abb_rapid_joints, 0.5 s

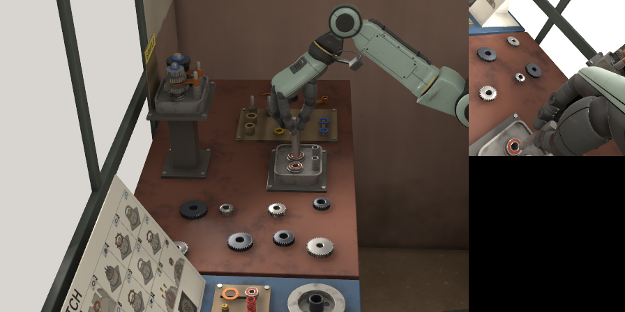R joints -6 2 122 20 -92 -28, 517 134 148, 0 0 -100, 76 65 0, 2, tips 20 45 149, 32 64 151, 8 67 150, -14 52 67. Torso joints 757. Base. Camera -75 1550 1079, 39 -74 -55, -90 -44 -5
MoveAbsJ [-6.4,2.4,122.0,19.6,-92.4,-27.6], vmax, fine, tool0;
g_MoveTo 1.7;
Set_thumb [19.5,44.8,148.7];
Set_index [31.5,64.4,150.7];
Set_middle [8.2,66.6,150.0];
Set_ring [-14.1,52.1,67.2];
Set_torso [757.3];
Set_base [0.0,0.0,0.0];

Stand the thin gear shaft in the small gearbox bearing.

MoveAbsJ [-7.3,0.4,119.4,19.1,-87.9,-28.4], vmax, fine, tool0;
g_MoveTo 0.5;
Set_thumb [22.0,60.5,143.7];
Set_index [29.1,55.8,147.6];
Set_middle [7.6,58.7,146.0];
Set_ring [-14.1,52.2,67.3];
Set_base [0.2,0.0,0.0];
